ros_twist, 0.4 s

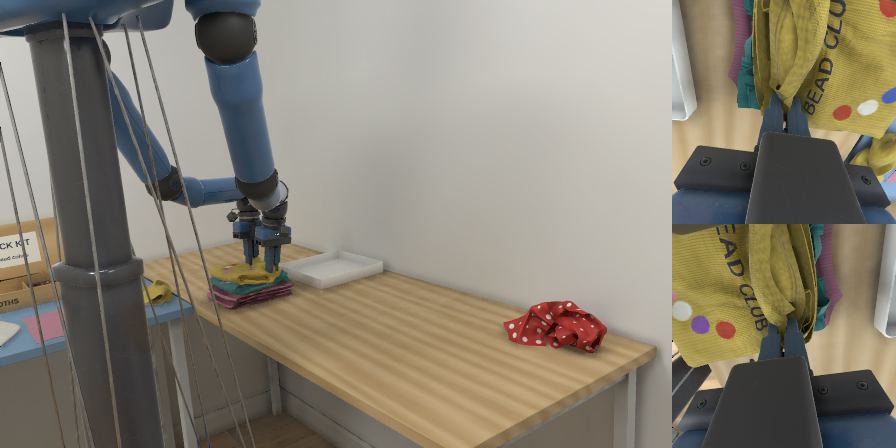R 507 84 891, -3 14 -99, 93 -37 -8, 8. L 552 198 890, -9 -2 -100, -93 37 8, 8. Base. Camera -848 -1042 1368, 82 54 -20, 54 -84 -7

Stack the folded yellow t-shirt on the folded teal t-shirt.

right_twist: {linear: {x: -0.002, y: 0.000, z: -0.005}, angular: {x: 0.00, y: 0.00, z: 0.00}}
right_gripper: {position: 0.007}
left_twist: {linear: {x: 0.000, y: 0.000, z: 0.000}, angular: {x: 0.00, y: 0.00, z: 0.00}}
left_gripper: {position: 0.005}
cmd_vel: {linear: {x: 0.000, y: 0.000}, angular: {z: 0.000}}
